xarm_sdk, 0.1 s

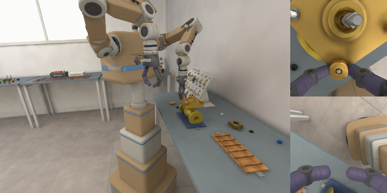R 326 -249 316, 0 0 -100, -97 23 0, 18, tips 0 -18 131, 0 17 131. L 309 101 158, -1 -1 -100, 17 -98 0, 21, tips 0 19 146, 0 -18 146. Base. Camera 724 -770 504, -61 72 -34, 77 63 -5
right.set_servo_cartesian([325.6, -248.9, 316.1, -180.0, 0.1, -103.2])
right.set_gripper_position(124)
right.move_thumb(0.0, -17.9, 130.6)
right.move_index(0.0, 17.0, 130.7)
left.set_servo_cartesian([308.8, 100.7, 158.1, 179.7, 0.5, 10.0])
left.set_gripper_position(140)
left.move_thumb(0.0, 19.1, 145.7)
left.move_index(0.0, -18.3, 145.9)
base.move(0.0, 0.0, 0.0)

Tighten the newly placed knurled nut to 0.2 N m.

right.set_servo_cartesian([325.7, -248.7, 316.1, -180.0, 0.1, -103.3])
right.move_thumb(0.0, -18.6, 130.6)
right.move_index(0.0, 17.1, 130.6)
left.set_servo_cartesian([309.3, 101.6, 158.2, 179.4, 0.2, -18.0])
left.set_gripper_position(39)
left.move_thumb(0.0, 8.3, 141.6)
left.move_index(0.0, -3.3, 140.0)
